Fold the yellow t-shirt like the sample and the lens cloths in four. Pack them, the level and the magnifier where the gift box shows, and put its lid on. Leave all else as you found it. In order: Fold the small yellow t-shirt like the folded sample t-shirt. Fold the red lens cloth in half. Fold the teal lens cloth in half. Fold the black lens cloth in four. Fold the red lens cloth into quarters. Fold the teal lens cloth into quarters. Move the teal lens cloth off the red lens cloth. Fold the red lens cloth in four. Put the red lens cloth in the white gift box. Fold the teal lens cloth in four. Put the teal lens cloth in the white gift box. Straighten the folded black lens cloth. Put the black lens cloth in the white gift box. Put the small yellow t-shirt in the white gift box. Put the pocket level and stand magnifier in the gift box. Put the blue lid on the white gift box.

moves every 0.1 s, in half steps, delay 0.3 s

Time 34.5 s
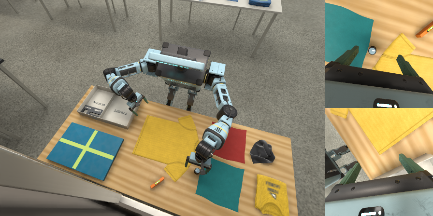C557 R458753412534594499440521422110e395726471 L545752305492597476405500531110e595716378

R515492495497482518500e519460473 Le500504500
R511492496497482516500e518464477
R510492497497484516500e515466482
R506494498499488515500e517470482
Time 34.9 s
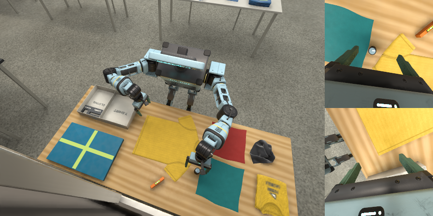C557 R464751410520598500453510412110e399716462 L545752305492597476405500531110e595716378

R504494499500490513500
R503494497499492511500e512476490
R502496499499494509500
R502496499500496506500
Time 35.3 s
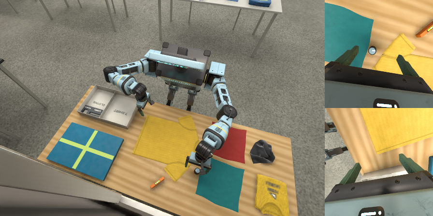C557 R466749410506600501464503407110e404708457 L545752305492597476405500531110e595716378

R502498499499496503500
Re503492501
R500500500500500500500
hold
